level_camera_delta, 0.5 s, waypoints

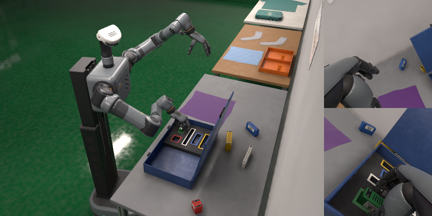R 110 1183 1414, 9 100 -2, 90 -9 -43, 37, tips 17 20 124, 26 74 125, 6 74 125, -13 40 63. L 213 736 1592, 0 100 0, -98 0 20, 96, tips 17 13 122, 29 -106 123, 6 -107 125, -18 -107 121. Base. Camera 1237, -1 59 81, 100 2 0

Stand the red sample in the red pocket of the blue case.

R500480500500500500501t500500500i500500500m500500500r500500503 L500500500 B500500500
